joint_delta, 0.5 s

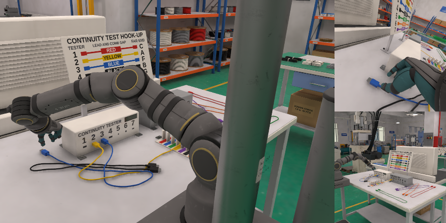R joints 3 66 45 60 91 -76 -36, 664 83 62, 43 5 -90, 11 -99 0, 13, tips 12 22 104, 13 57 106, 6 37 62. Torso joints 511. Base. Camera -204 449 525, 63 -68 -37, -72 -69 3

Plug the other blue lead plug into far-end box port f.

R464575483396485524471501t500500500i500501499m500500500 B500500500
